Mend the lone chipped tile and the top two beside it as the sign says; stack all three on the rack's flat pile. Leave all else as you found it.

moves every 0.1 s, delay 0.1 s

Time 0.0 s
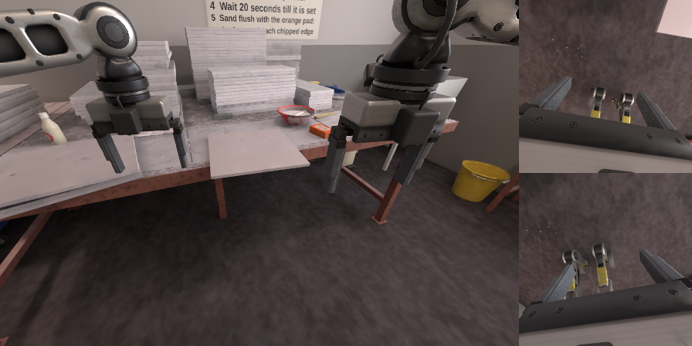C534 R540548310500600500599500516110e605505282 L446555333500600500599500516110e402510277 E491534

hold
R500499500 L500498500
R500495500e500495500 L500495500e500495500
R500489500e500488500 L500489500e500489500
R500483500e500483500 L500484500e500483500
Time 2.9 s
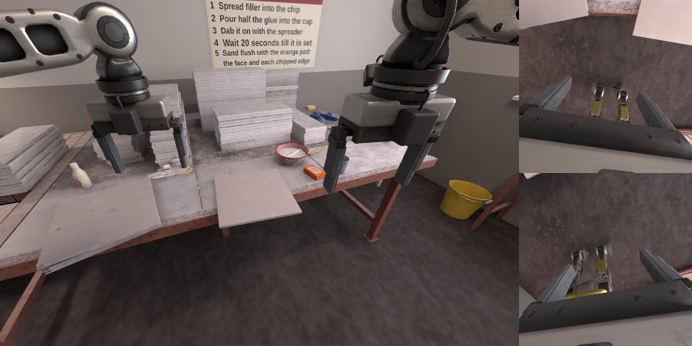C534 R540548310500600500599500516110e605505282 L446555333500600500599500515110e402510277 E491534

hold
hold
hold
L491516491505504500500
L483533482510507500500
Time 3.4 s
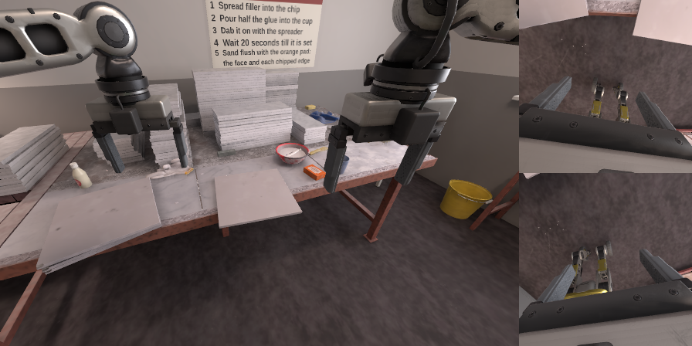C534 R540548310500600500599500516110e605505282 L446554333500600500599500516110e402510277 E491534

L478540477512508500500
L479539477512508500500
L480540478511509501500e468519466
L480539478511509501500
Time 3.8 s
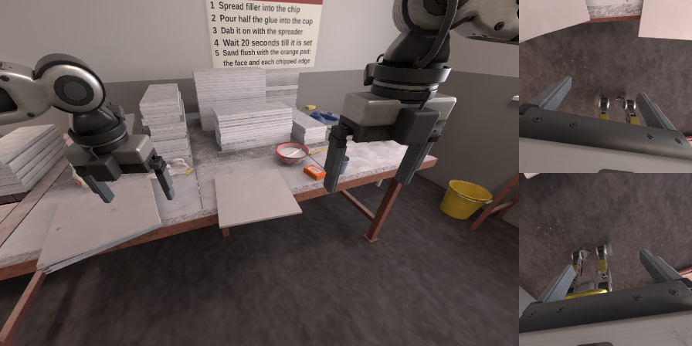C534 R540548310500600500599500516110e605505282 L438570324501599516600499504110e386518265 E491534

L480539477511509500500
L482536478510508500500
L489522487507505500500
hold
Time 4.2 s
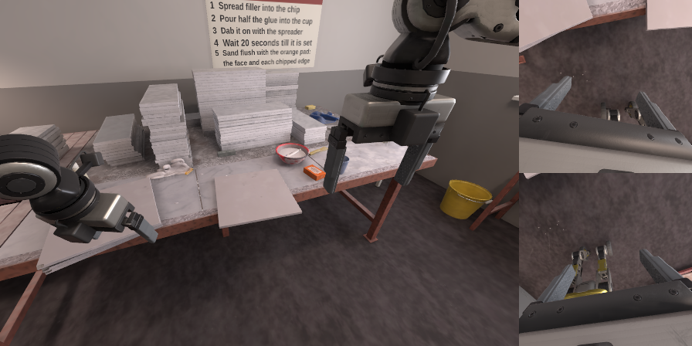C534 R540548310500600500599500516110e605505282 L430587315503595532600500491110e375528249 E491534

L500500500
hold
hold
R498500500500500501500
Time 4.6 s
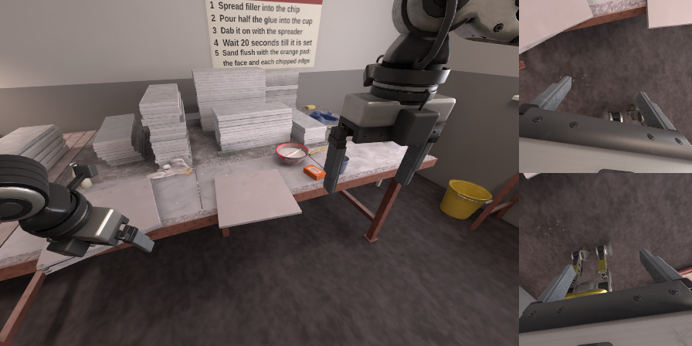C535 R540548310500600500599500516110e605505282 L429589314504594534599500489110e374529246 E491534

R496501499499501502500
R491502498498503505500
R486503497498505508500
R481503496497507510500
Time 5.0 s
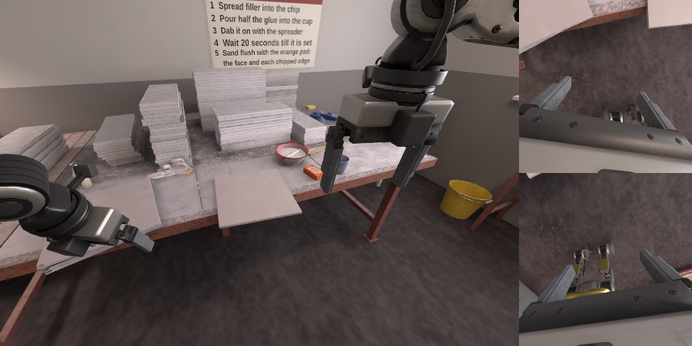C534 R538549310496600499599504514110e605505282 L429589314504594534599500490110e374529247 E491534

R477503496495509512500
R473502495493510515500
R469500493492513517500
R465497492490515519500
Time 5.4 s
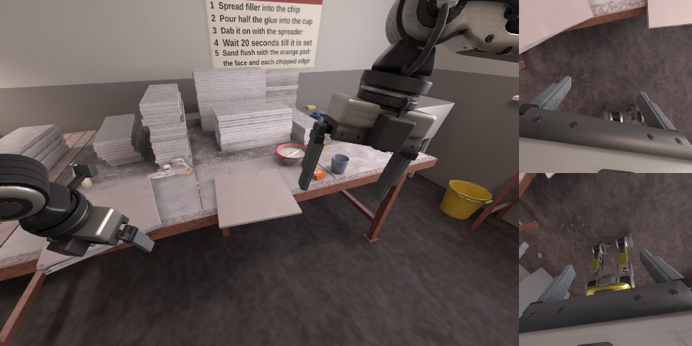C534 R528550308478597493598522500110e606508283 L429589314504594534599500490110e374529247 E491534

R463494493487517520500
R462490494484519522500e503516505
R461484495481521523500e504518505
R462479497477523524500e504516503
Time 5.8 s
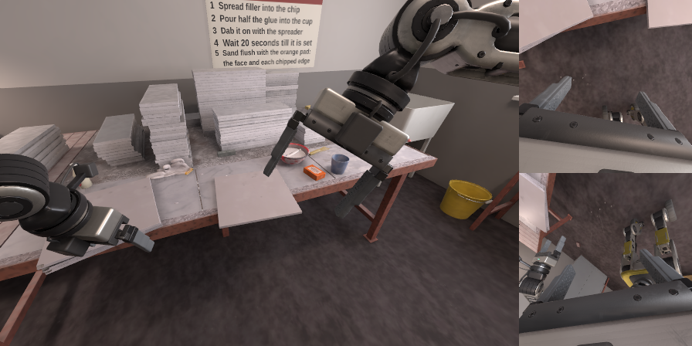C534 R512548305448585486584546470110e606512285 L429589314504594534599500490110e374529247 E491534

R463474501474524525500e504516502
R467469506471525525500e504517502
R472465512467526526500e505518501
R479463519463526526500e506519500
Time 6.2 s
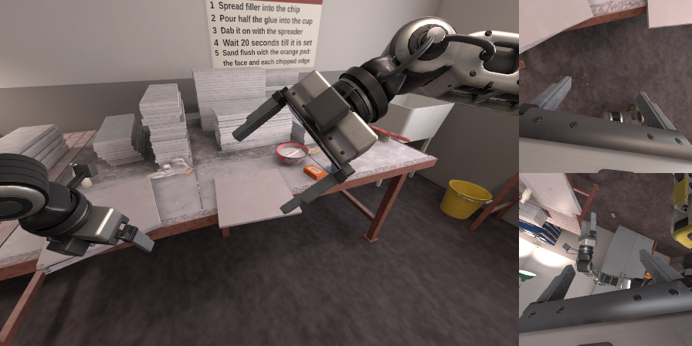C534 R497537305417554483547550427110e608519287 L429589314504594534599500490110e374529247 E491534

R486463527460526527500e504519500
R494465535458526527500e506519498
R503469541456526528500e506520497
R512474547455525529500e506518496 L500500500
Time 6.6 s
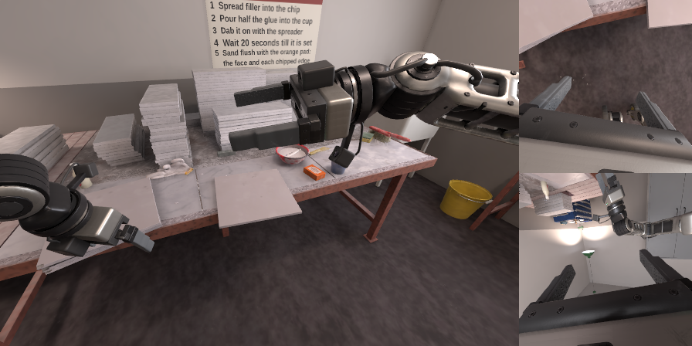C534 R490521317401512501499505400110e610527286 L429589314504594534599500490110e374529247 E491534

R521482552454525529500e506518496
R529492555454524530500e505518495 Le501498501
R536501554455524532500e505516495
R538512551455523531500e502516497
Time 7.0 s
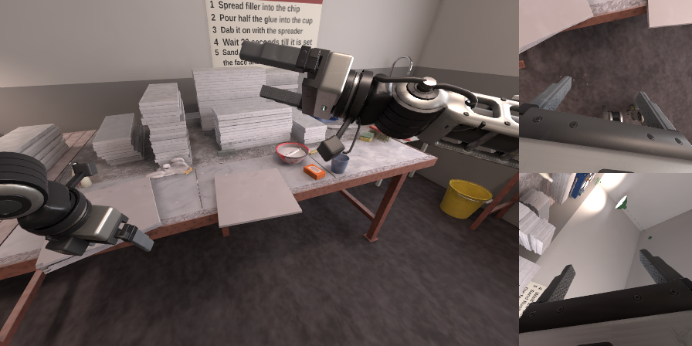C535 R498513338410483540479436426110e612534285 L429588314504594534599500490110e374529246 E491534

R532523543455521531500e498519502
R524533535454519530500e493518507
R518543526454518529500e491516509
R516552517454517527500e491518508
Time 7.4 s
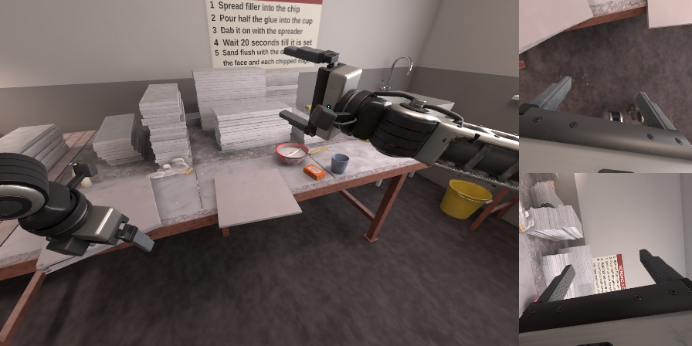C535 R512522357436488576505401489110e611542285 L429588314504594534599500490110e374529247 E491534

R515555508455516524500e492517506
R514554500457515520500e493516504
R512552492460514517500e495513502
R513552485461514514500e497512500
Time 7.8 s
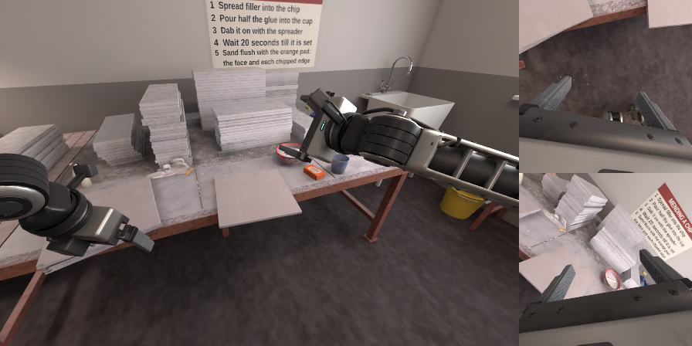C535 R519545361455525586543422545110e608549287 L429589314504594534599500490110e374529247 E491534

R516552479461516512500e499512498
R521551476463518509500e500512496
R524546474467519506500e501510495
R524540472471519503500e502508495
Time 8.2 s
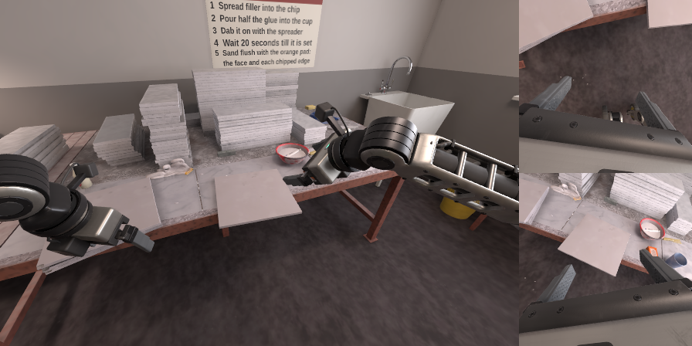C534 R526567353465563570568466565110e608554286 L429589314504594534599500490110e374529247 E491534

R522533472475517501500e502507495
R519526473478515500500e503506495
R517521475481512499500e501505496
R514517478485510499500e501505496
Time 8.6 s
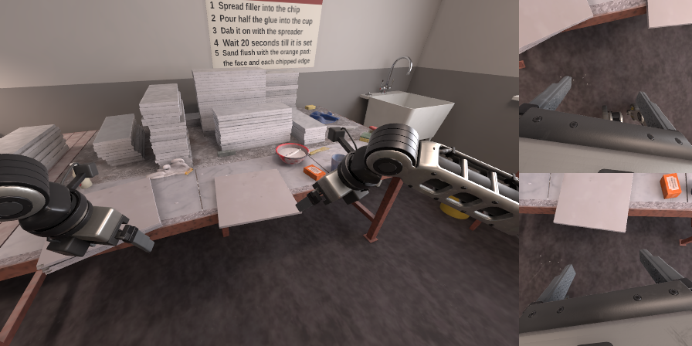C534 R535582341478585548585492553110e609557284 L429589314504594534599500490110e374529247 E491534

R511513483488509499500e501504497
R508509487491506499500e499503499
R505505491494504499500
R503503495497502499500
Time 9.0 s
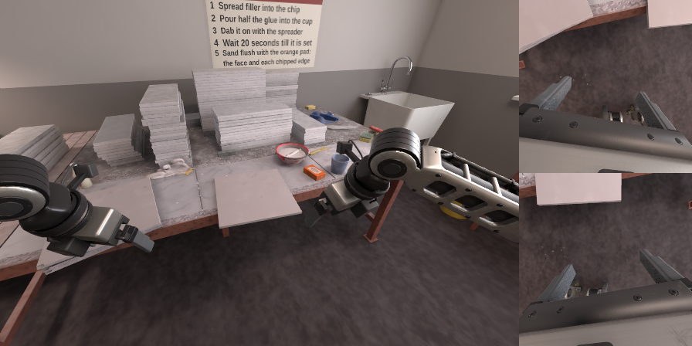C534 R540588333485593534591500542110e609559282 L429589314504594534599500490110e374529247 E491534

hold
hold
hold
hold
Le499511500
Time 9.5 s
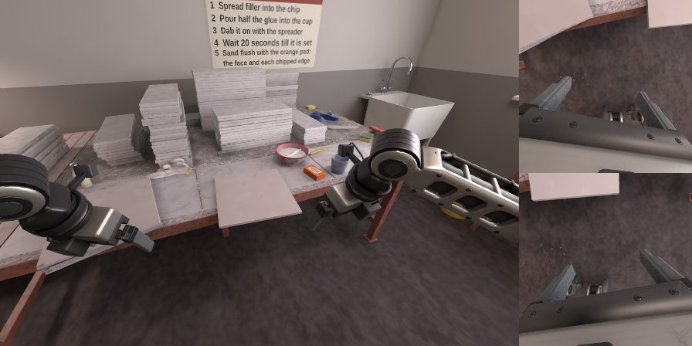C534 R541589332486594531591500541110e609559282 L429589314504594534599500490110e374529247 E491534

Le498519499
Le499519500
Le499518501
Re500501499 Le500519501
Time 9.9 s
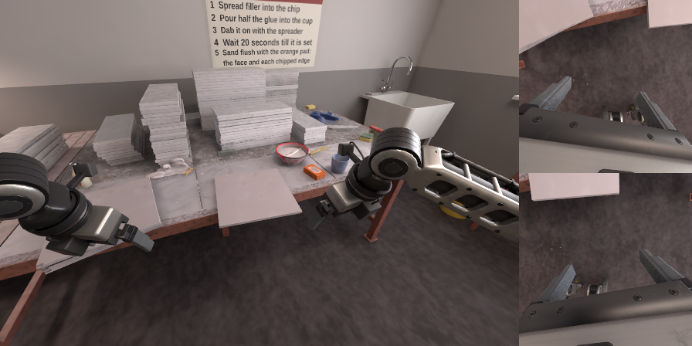C535 R541588332486594531591500541110e609559282 L429588314504594534599500490110e373534246 E491534

Le501521500
Le502518501
Le502517501
Le503520501
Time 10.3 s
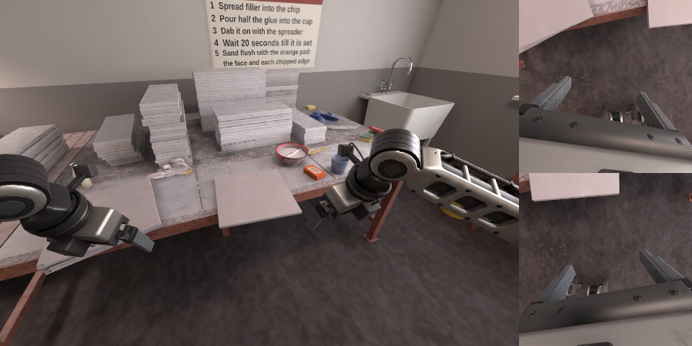C534 R541589332486594531591500541110e609560282 L429589314504594534599500490110e374543246 E491534

Le504521501
Le505521501
Le506522502
Le507523502
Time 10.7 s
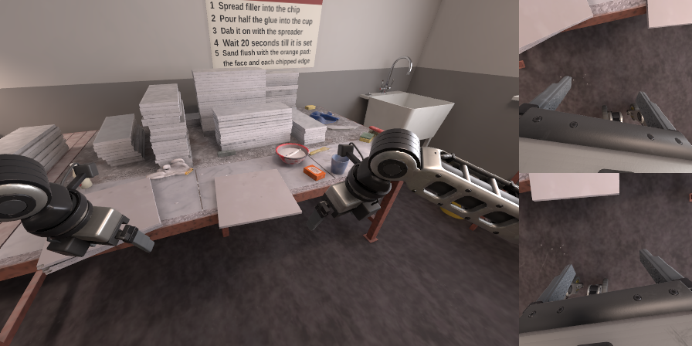C534 R541589332486594531591500541110e609560282 L429589314504594534599500490110e375552247 E491534

Le509524503
hold
hold
hold
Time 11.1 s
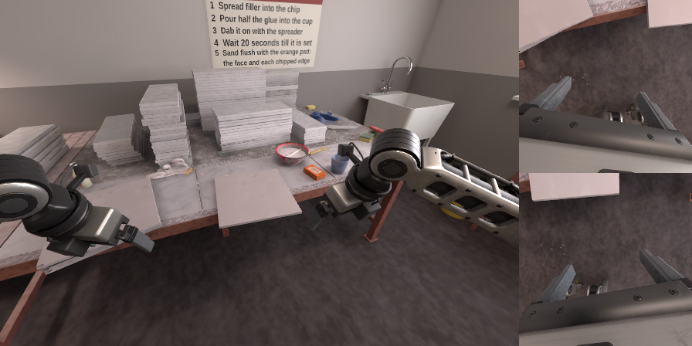C534 R541589332486594531591500541110e609560282 L429589314504594534599500490110e378560247 E491534

B501500498
B503500492
B507500481
B511500470
L501500501 B514499460
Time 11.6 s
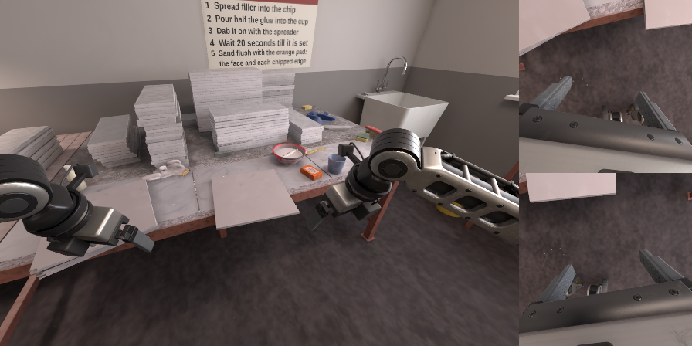C534 R541589332486594532591500541110e609560283 L429589314504594534599500490110e378560248 E491534

R501500500 B517499452
L501500501 B520499443
B523499436
B526498430
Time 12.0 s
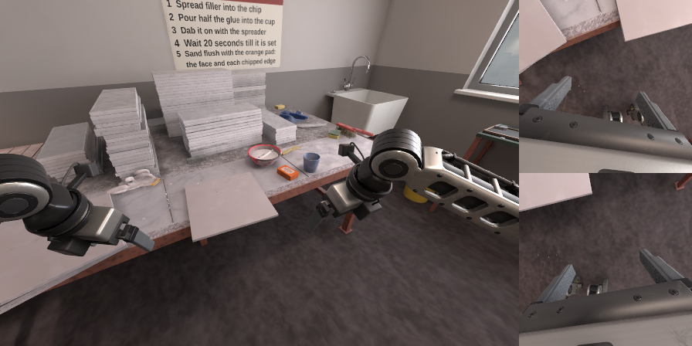C534 R541588332486594532591500541110e609560282 L429589314504594534599500490110e378560248 E491534

B527498426
R501501500 B528498422
L501500500 B529498420
B529498419
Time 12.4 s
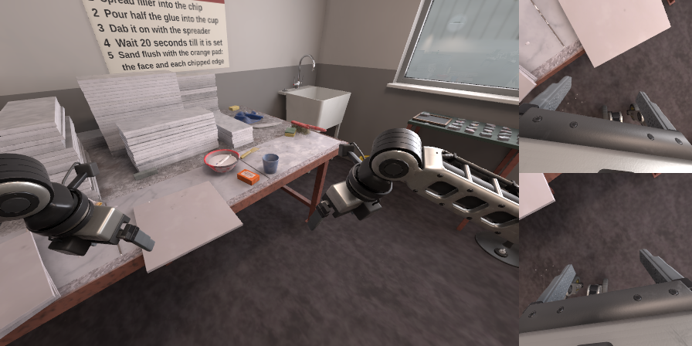C535 R541589332486594531591500541110e610560282 L429589314504594534599500490110e378560248 E491534

B528498420
B527498423
B526498427
B525498432
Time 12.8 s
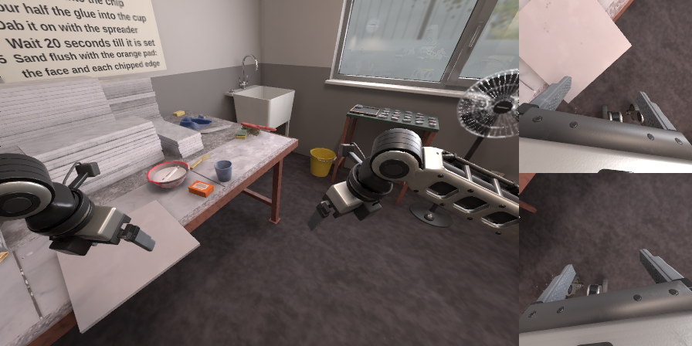C534 R541589332486594531591500541110e610560282 L429589314504594534599500490110e378560248 E491534

B523499438
B520499445
R499499500 L499500499 B516499454
B513499464
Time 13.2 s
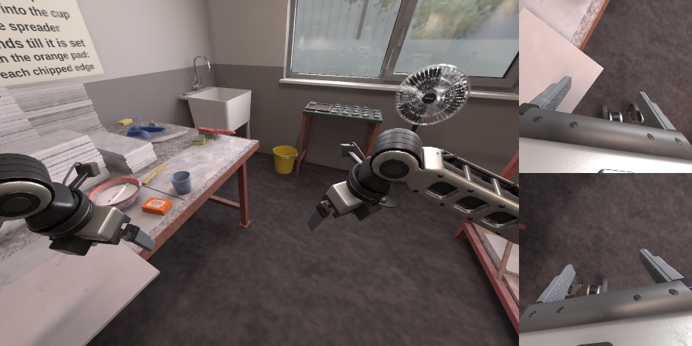C535 R541589331486594531591500541110e610559282 L429589314504594534599500490110e378560248 E491534

B509500474
R499500500 L499500499 B506500484
hold
B508500505
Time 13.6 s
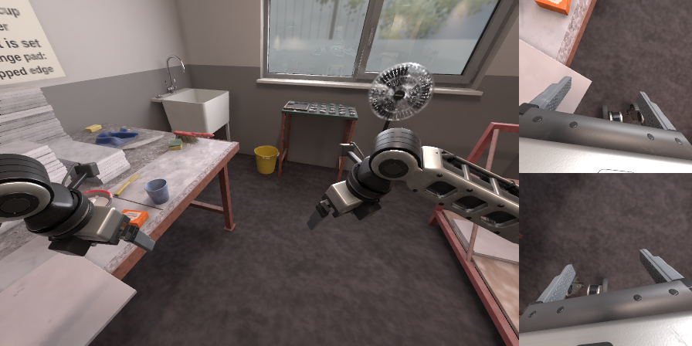C535 R541589332486594531591500541110e609560282 L429589314504594534599500490110e378560247 E491534

B520501516
B534501526
R498502503 L498502502 B546501534
B555502540
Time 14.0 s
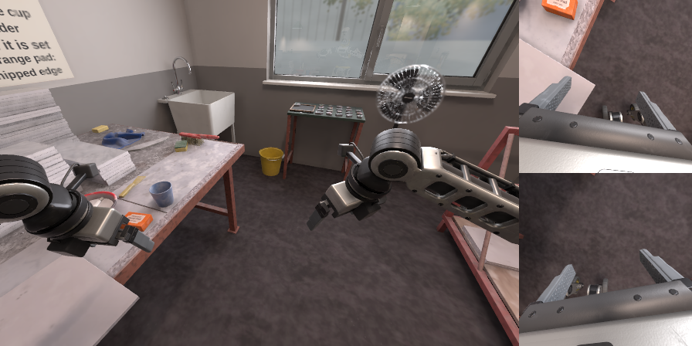C534 R541588332486594532591500541110e608560286 L429589314503594535599500490110e377560249 E491534

B561503545
R499500501 B563503547
B562502547
B558502544
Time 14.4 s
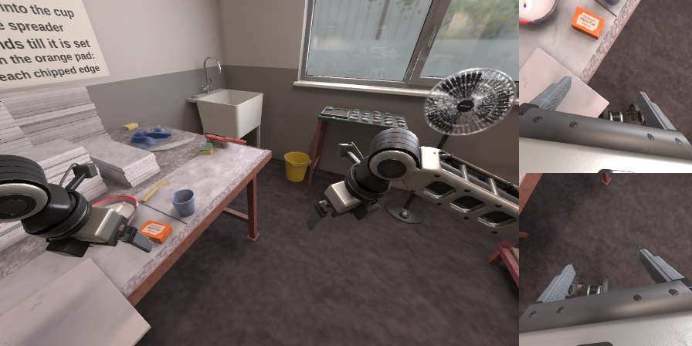C535 R541589332486594531591500541110e609560282 L429589314504594534599500490110e378560247 E491534

B551502539
B542502531
L500499499 B530501523
B517500513
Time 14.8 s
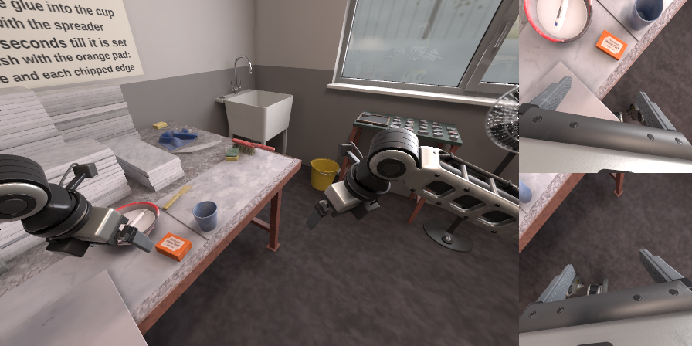C535 R541589332486594531591500541110e608560285 L429589314504594534599500490110e377560247 E491534

R502499498 L501499499 B505500506
B501500509
B503500520
R498500501 B507500532
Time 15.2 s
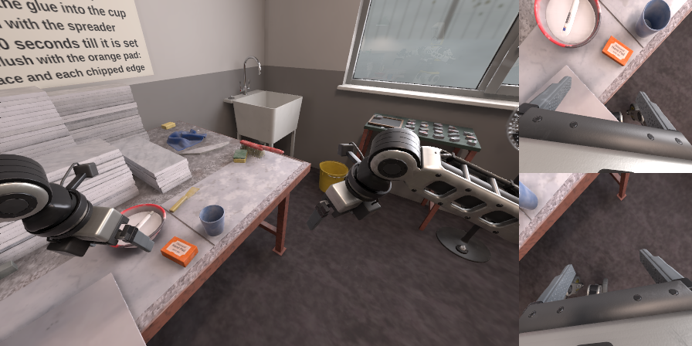C534 R541589332486594531591500541110e609560283 L429589314504594534599500490110e377560247 E491534

B510500543
B512501553
L499500499 B514501562
R499500500 B515501568
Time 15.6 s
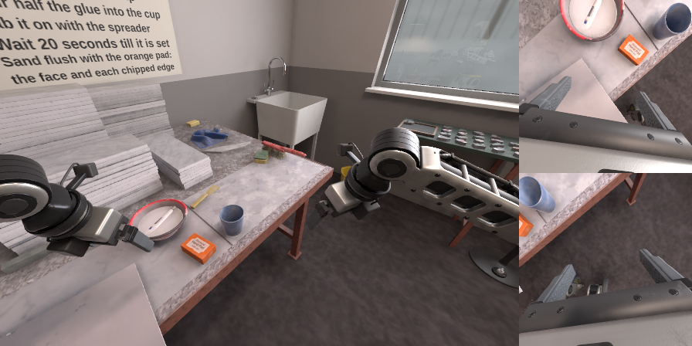C534 R541589332486594531591500541110e609560283 L429589314504594534599500490110e377560247 E491534

B516501573
B517501577
B517501579
B517501578
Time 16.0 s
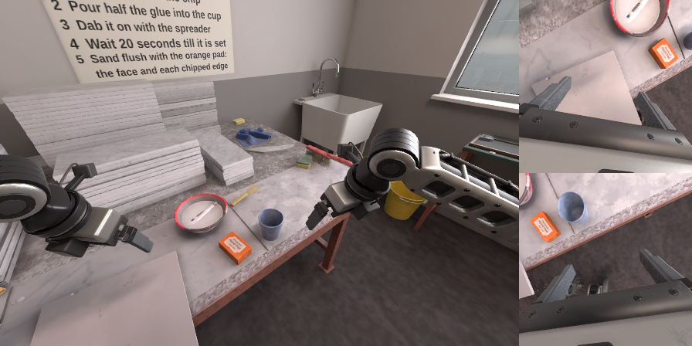C534 R541589332486594531591500541110e609560283 L428589314504594534599500490110e377560247 E491534

R500500500 B516501576
B515501572
B514501567
B513501560
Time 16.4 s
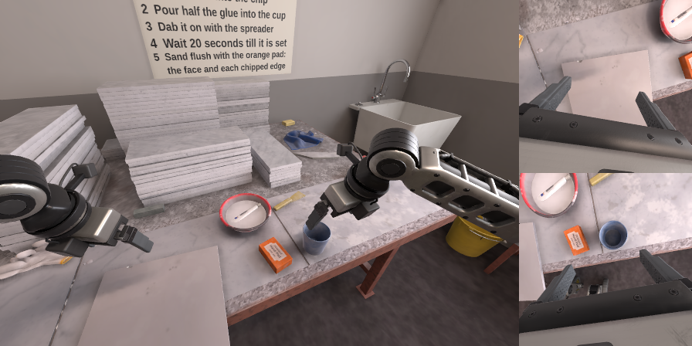C535 R541589332486594531591500541110e609560283 L428589314504594534599500490110e377560247 E491534

B512501552
B509500543
B507500532
R501500499 L501499500 B504500520
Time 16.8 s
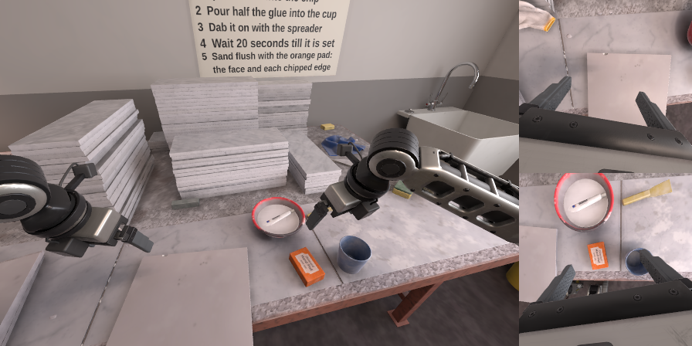C535 R541589332486594531591500541110e609560283 L428589314504594534599500490110e378560247 E491534

B502500508
R501500500 L501500501
L501500500
R501500500
